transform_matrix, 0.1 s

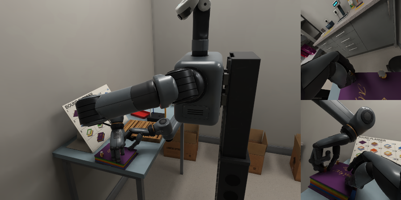R 395 28 57, 46 51 -73, 86 -5 51, 18, tips 17 30 124, 25 65 125, 6 65 125, -13 40 66. L 407 128 51, 0 -1 -100, 44 -90 1, 6, tips 17 -35 123, 24 -58 125, 6 -57 124, -14 -43 56. Base. Camera -22 820 639, 31 -88 -35, -95 -31 -5
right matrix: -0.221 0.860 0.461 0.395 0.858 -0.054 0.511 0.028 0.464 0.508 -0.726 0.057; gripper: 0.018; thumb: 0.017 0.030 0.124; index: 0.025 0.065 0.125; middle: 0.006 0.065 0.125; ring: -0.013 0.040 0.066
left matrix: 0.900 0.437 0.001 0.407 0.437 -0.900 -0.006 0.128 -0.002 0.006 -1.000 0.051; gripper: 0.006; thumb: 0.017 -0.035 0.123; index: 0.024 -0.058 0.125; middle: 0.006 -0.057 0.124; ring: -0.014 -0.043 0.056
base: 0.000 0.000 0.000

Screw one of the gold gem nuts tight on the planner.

right matrix: -0.217 0.863 0.456 0.396 0.863 -0.048 0.502 0.027 0.456 0.503 -0.734 0.047; gripper: 0.039; thumb: 0.009 0.009 0.125; ring: -0.013 0.040 0.067
left matrix: 1.000 -0.011 -0.002 0.410 -0.011 -1.000 -0.006 0.128 -0.002 0.006 -1.000 0.050; gripper: 0.000; thumb: 0.019 -0.051 0.117; index: 0.023 -0.048 0.121; middle: 0.006 -0.050 0.121; ring: -0.013 -0.043 0.056
